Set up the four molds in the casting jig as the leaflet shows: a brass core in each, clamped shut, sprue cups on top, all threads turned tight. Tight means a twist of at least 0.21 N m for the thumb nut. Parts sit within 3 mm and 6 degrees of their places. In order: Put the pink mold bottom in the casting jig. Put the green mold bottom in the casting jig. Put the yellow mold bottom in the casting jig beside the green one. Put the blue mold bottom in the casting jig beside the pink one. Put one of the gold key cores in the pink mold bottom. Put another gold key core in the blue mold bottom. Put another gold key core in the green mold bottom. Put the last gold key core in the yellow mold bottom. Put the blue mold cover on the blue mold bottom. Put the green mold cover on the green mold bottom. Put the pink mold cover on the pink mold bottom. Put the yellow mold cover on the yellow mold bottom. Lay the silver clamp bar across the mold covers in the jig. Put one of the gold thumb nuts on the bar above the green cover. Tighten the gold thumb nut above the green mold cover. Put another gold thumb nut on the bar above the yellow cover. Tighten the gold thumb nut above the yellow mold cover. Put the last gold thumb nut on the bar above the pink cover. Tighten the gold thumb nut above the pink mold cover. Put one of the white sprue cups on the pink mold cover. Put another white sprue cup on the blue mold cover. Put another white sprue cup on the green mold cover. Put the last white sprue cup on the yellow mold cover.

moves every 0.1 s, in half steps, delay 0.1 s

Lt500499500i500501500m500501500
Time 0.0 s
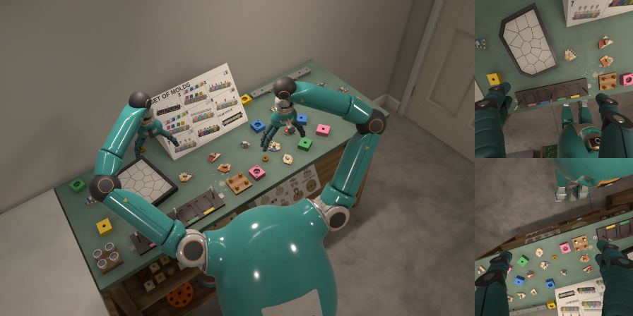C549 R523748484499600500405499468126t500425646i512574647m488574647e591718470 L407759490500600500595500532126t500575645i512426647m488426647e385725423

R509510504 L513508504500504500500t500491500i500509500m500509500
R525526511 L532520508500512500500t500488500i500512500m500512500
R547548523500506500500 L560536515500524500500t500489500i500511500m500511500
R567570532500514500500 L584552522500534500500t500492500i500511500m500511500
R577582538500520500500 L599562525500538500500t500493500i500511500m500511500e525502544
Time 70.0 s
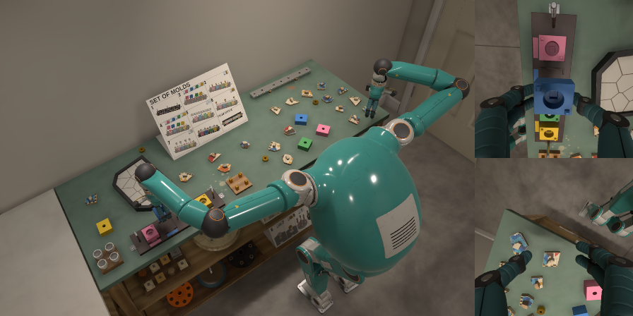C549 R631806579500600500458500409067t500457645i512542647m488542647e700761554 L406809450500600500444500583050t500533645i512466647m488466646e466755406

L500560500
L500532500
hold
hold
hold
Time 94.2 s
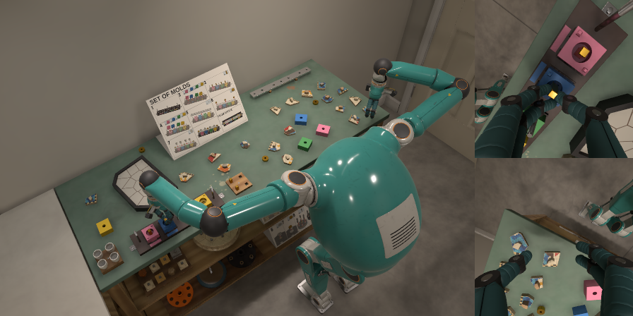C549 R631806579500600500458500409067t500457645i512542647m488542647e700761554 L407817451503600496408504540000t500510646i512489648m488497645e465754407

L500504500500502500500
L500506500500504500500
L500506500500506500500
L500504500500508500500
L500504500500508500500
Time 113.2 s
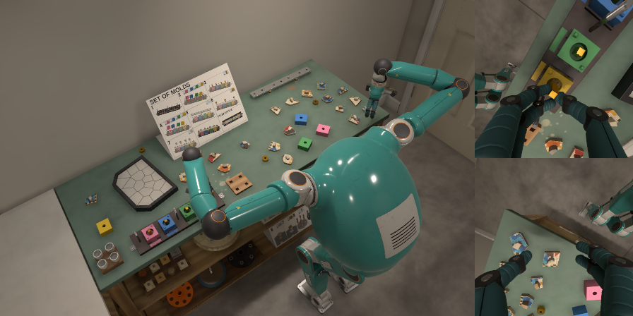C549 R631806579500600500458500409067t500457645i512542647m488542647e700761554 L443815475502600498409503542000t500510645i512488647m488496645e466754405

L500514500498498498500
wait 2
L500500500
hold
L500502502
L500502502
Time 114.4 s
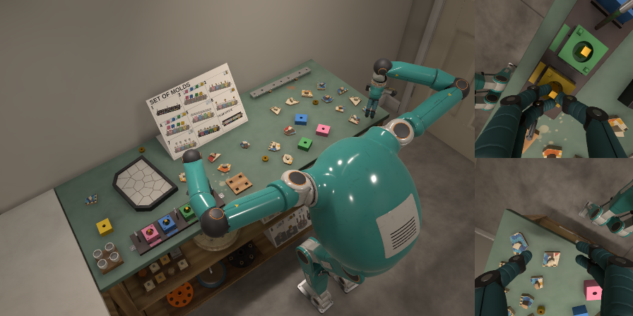C549 R631806579500600500458500409067t500457645i512542647m488542647e700761554 L443818475503600497409504542000t500510645i512488647m488496645e466754406

L500506500500510500500
hold
hold
Lt500496499i500509497
Lt500499500i500503499
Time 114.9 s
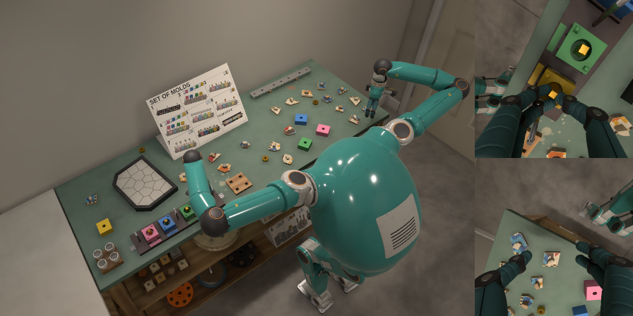C549 R631806579500600500458500409067t500457645i512542647m488542647e700761554 L443819475502600496411504546000t500510645i512488647m488496645e466754406

Lt500501500i500499500m500499500
Lt500502500i500498500m500497500
Lt500504500i500497499m500496500
Lt500505500i500496499m500495500
Lt500509500i500494499m500491501
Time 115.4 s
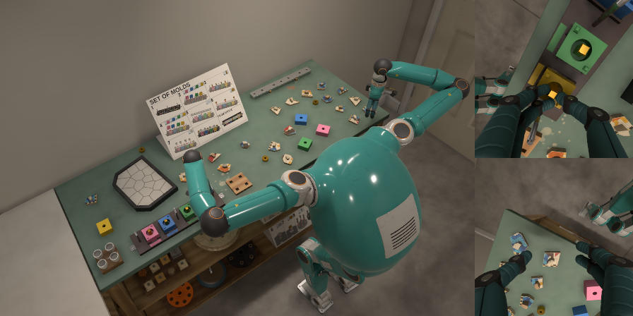C549 R631806579500600500458500409067t500457645i512542647m488542647e700761554 L443819475502600496411504546005t500511645i512485647m488494645e466754406

Lt500509501i500497500m500491502
Lt500509501i500499500m500492502
hold
Lt500505501
Lt500504501
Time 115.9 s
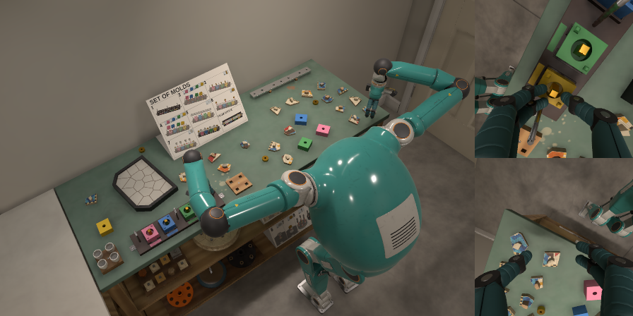C549 R631806579500600500458500409067t500457645i512542647m488542647e700761554 L443819475502600496411504546021t500521645i512482647m488483647e466754406

Lt500503501
hold
Lt500502501
L500498500t500507501i500495500m500494500
L500478500t500517500i500487500m500485500
L502456502t500524499i500479500m500478500e498506500
L511442512t500518500i500479500m500479500
L526442528500498500500t500509500
L551464553500496500500
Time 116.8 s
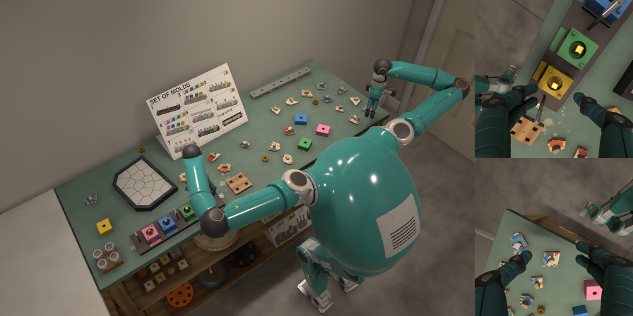C549 R631806579500600500458500409067t500457645i512542647m488542647e700761553 L444809477502600497411504546065t500544646i512462647m488462647e465754408

L572486577500494500500
L580502586500494500500
L585508589500494500500
L585508587502494500500
L587510591502494500500
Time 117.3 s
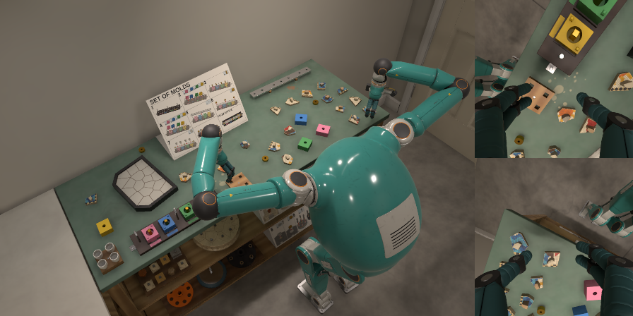C549 R631806579500600500458500409067t500457645i512542647m488542647e700761554 L465807498502600497409503541070t500544646i512457647m488458647e456751428

L585510589502492500500e483486609
L585510589502492500500e492484612
L585508587502494500500e501488618
L585508587502494500500e512488622
L587508591502494500500e523490624
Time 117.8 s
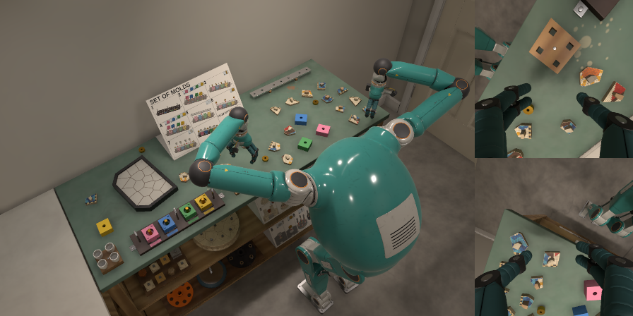C549 R631806579500600500458500409067t500457645i512542647m488542647e700761554 L489809523501600498406502535070t500544646i512457647m488458647e455747461

L585510589502494500500e532494620
L587510589502494500500e541498616
L585508587502494500500e550498608
L585510589502494500500
L585508591502494502500
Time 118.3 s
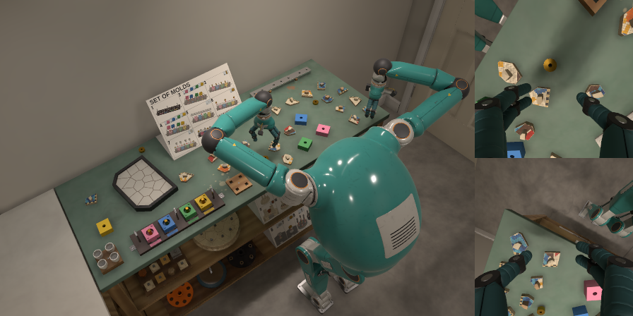C549 R631806579500600500458500409067t500457645i512542647m488542647e700761554 L514812548501600498404502529070t500544646i512457647m488458647e468746494

L585510589502494502500
L587508589502494500500
L585508589504494499500
L585508589504494501500
L583508590502494502500
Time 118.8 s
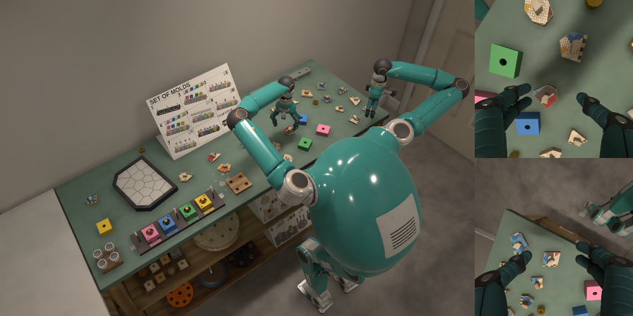C549 R631806579500600500458500409067t500457645i512542647m488542647e700761554 L538815572501600499403501523070t500544646i512457647m488458647e493750518

L578508584502494500500
L562508565
L541504545
L519502525
L506500509
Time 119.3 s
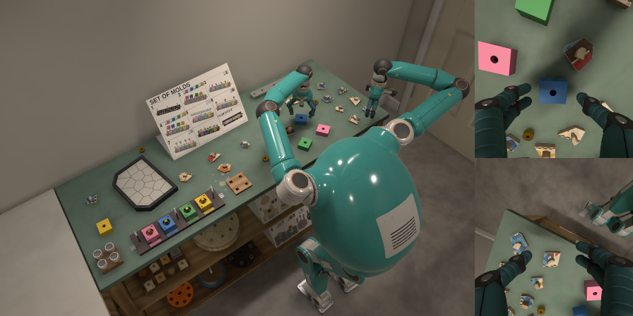C549 R631806579500600500458500409067t500457645i512542647m488542647e700761554 L555817590501600499402501520070t500544646i512457647m488458647e515755528

hold
hold
hold
L498512500
L496526503500498500500
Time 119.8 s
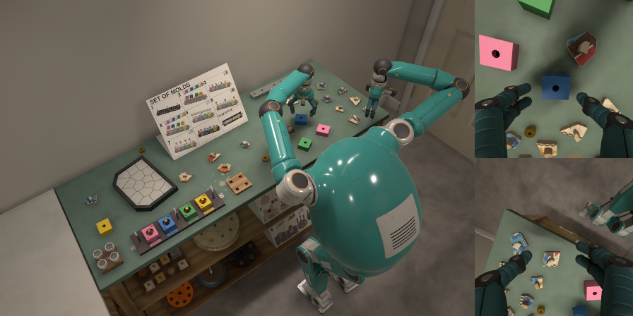C549 R631806579500600500458500409067t500457645i512542647m488542647e700761554 L555817590501600500402501520070t500544646i512457647m488458647e514756528

L496540503
L498544502502498500500
L498540502
L498532502
L500516500
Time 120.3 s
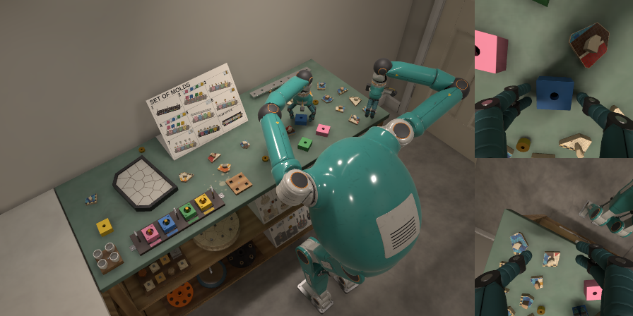C549 R631806579500600500458500409067t500457645i512542647m488542647e700761554 L554827591501600500402501519070t500544646i512457647m488458647e514761528

hold
L500500500
hold
Lt500496500i500504500m500504500
Lt500488500i500512500m500512500
Lt500488500
Lt500488500i500512500m500512500
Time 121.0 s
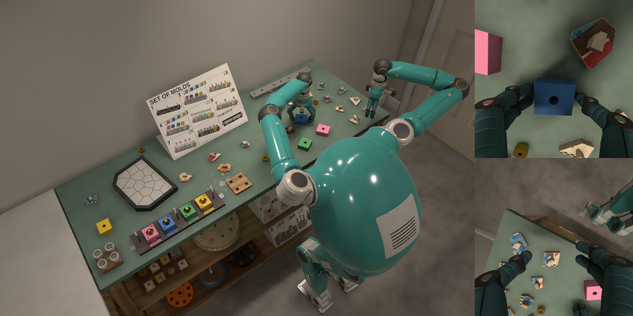C549 R631806579500600500458500409067t500457645i512542647m488542647e700761554 L554829591501600500402501519057t500538646i512463647m488464647e513761528

Lt500496499i500503499m500503499
Lt500486497i500509498m500510498
Lt500476493i500517496m500517496
Lt500473491i500519495m500520495
Lt500472491i500522494m500522494
Lm500523494
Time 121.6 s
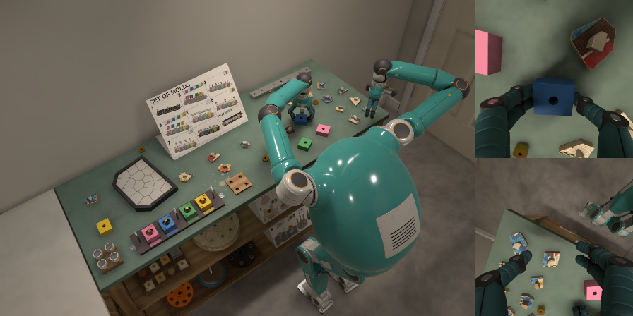C549 R631806579500600500458500409067t500457645i512542647m488542647e700761554 L554829591501600500402501519050t500533645i512466647m488466647e513761528

hold
hold
L500478500
L500452498
L492434491500502502500
L480428480498506502500
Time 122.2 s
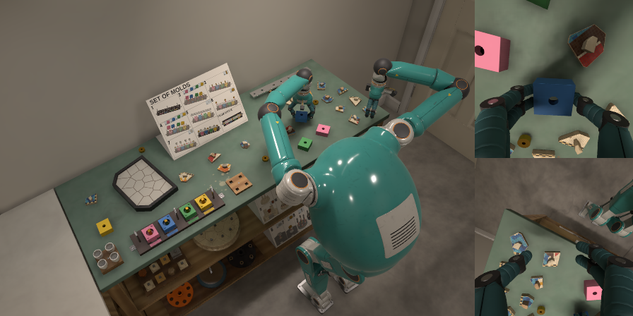C549 R631806579500600500458500409067t500457645i512542647m488542647e700761554 L554820590500600501402500519050t500533645i512466647m488466647e513757527

L455440458498510500500
L434462436500512498500e408460457
L419478422500512500500e395464441
L414488417498512500500
L414492415498512500500
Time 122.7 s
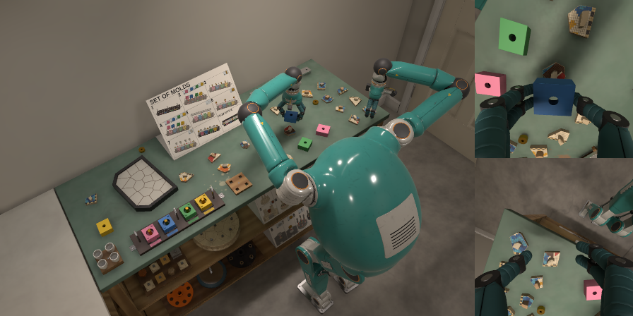C549 R631806579500600500458500409067t500457645i512542647m488542647e700761553 L536809573500600501405500530050t500533645i512466647m488466647e489747514

L414492415498512500500
L414492415498512500500
L412492415498514498500
L412492415498514498500
L414492417498512500500
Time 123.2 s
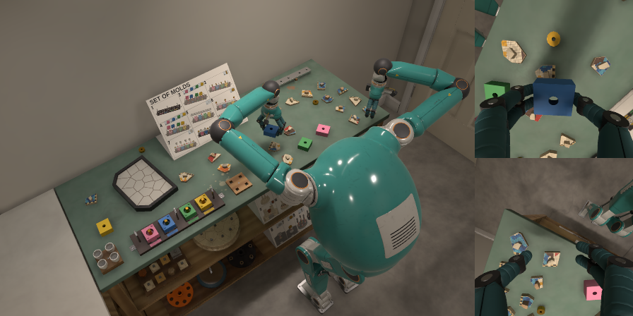C549 R631806579500600500458500409067t500457645i512542647m488542647e700761553 L512807550501600501409500541050t500533645i512466647m488466647e466746490

L414492415498512500500e450498394
L414492417498512500500e460498392
L414490415498512500500
L416492417498514500500
L414492417498514500500
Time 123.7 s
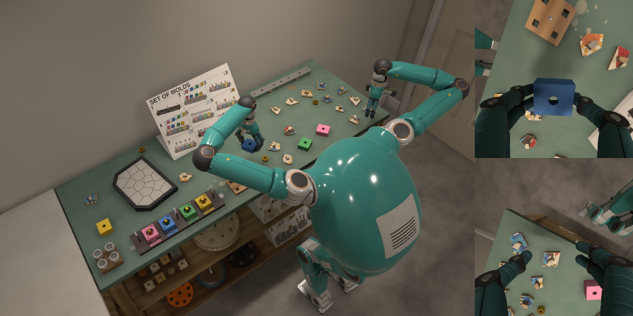C549 R631806579500600500458500409067t500457645i512542647m488542647e700761553 L487805526500600500415500552050t500533645i512466647m488466647e455747459

L414490417500512500500
L416490417500512500500
L414492417498512500500
L414492417498512502500
L414490417500512502500
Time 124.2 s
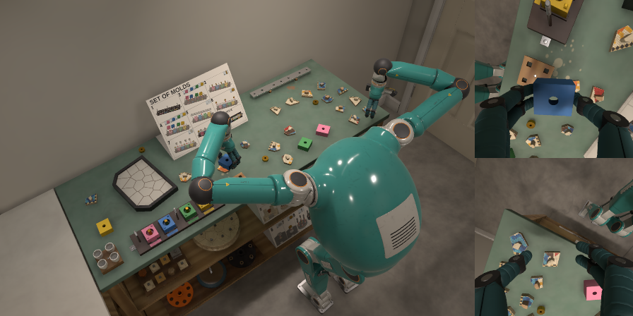C549 R631806579500600500458500409067t500457645i512542647m488542647e700761553 L463802503500600500421500562050t500533645i512466647m488466647e456751429

L416490417498512500500
L414492415498514500500
L414492417500514500500
L414490417500512502500e525510450
L414490417498512502500e520512459
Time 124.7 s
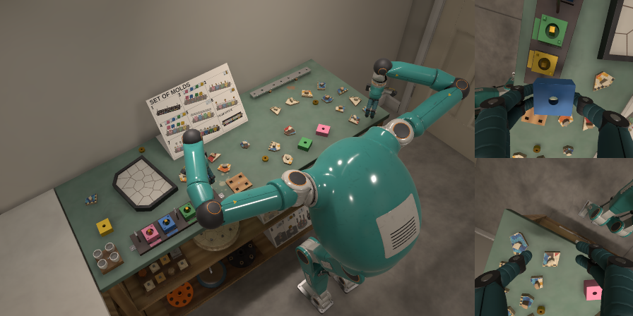C549 R631806579500600500458500409067t500457645i512542647m488542647e700761553 L439800480500600500429500571050t500533645i512466647m488466647e464753410

L414492417498514500500
L414492417500514500500
L417492419500512502500
L419500422498512502500
L424512427498512502500
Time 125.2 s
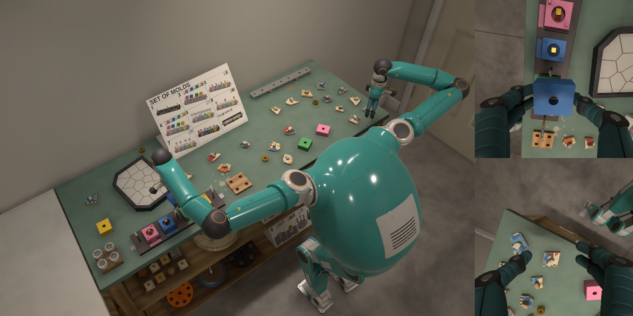C549 R631806579500600500458500409067t500457645i512542647m488542647e700761553 L416798457501600500439500579050t500533645i512466647m488466647e467753405

L445536448500510502500
L468556470500508502500e501506496
L487558488498506502500e499510496
L498550498
L500530502
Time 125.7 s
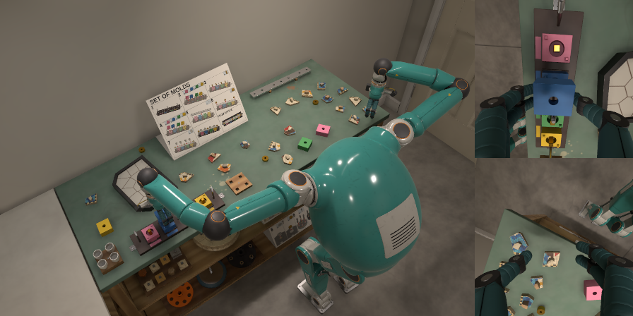C549 R631806579500600500458500409067t500457645i512542647m488542647e700761553 L407811449500600500444500583050t500533645i512466647m488466647e467755404

L500510500500500500500
hold
L500498502
hold
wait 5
L500504500
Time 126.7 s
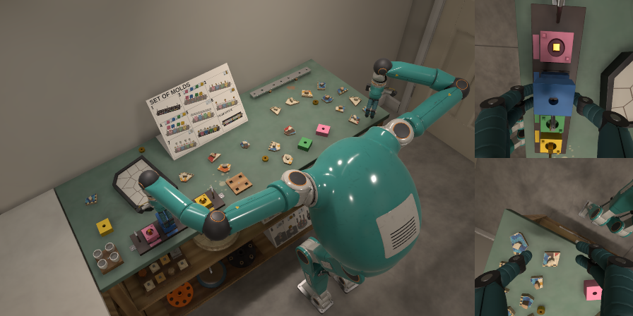C549 R631806579500600500458500409067t500457645i512542647m488542647e700761554 L407812449500600500444500583050t500533645i512466647m488466647e467755404

L500508500
L500508500
L500508500502500498500
L500508500
L500508500500500500500
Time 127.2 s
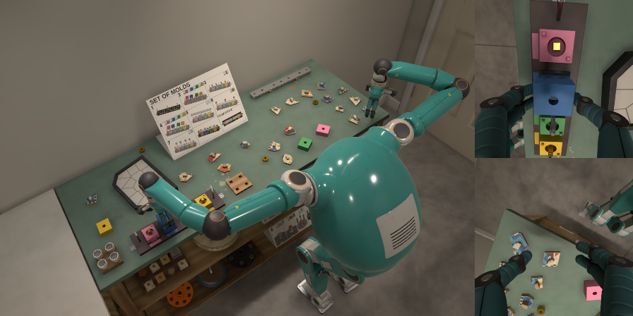C549 R631806579500600500458500409067t500457645i512542647m488542647e700761554 L407814449501600501444500583050t500533645i512466647m488466647e467755404

L500510500
L500510500
L500508500
L500508500
L500510500
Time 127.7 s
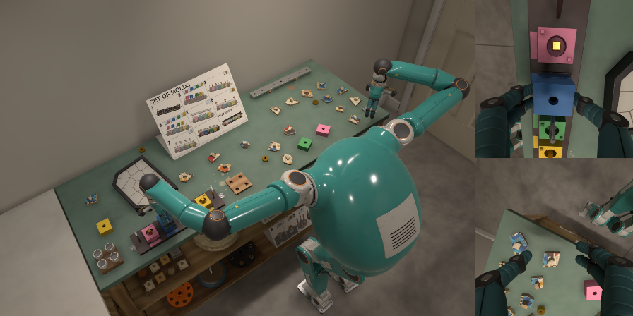C549 R631806579500600500458500409067t500457645i512542647m488542647e700761554 L407817449501600500444500583050t500533645i512466647m488466647e467755404

L500510500
L500508500
L500506500
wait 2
L500502500t500486497i500511498m500512498
L500500500t500499500i500501500m500501500
Lt500501500i500499500m500499500
